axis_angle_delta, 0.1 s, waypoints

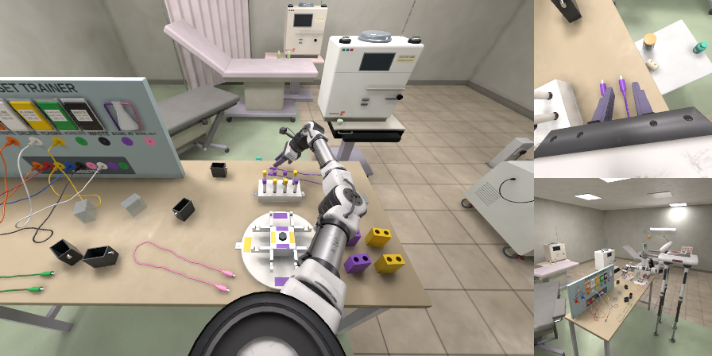R 935 -46 48, 15 59 -80, 97 -24 1, 32. Base. Head 0 45. Camera 251 0 628, 71 0 -71, 0 -100 0

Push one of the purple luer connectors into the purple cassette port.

position: 0.1 1.2 -3.0; rotation: 0.02 -0.05 -1.00 0.6
base: 0.0 0.1 0.0
head: 0.1 0.0
